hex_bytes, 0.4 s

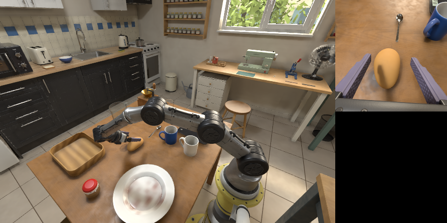R -199 578 611, 35 67 66, 86 5 -51, 80. Camera 676, 0 55 83, 100 0 0

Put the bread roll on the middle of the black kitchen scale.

73879F8338098AE749000
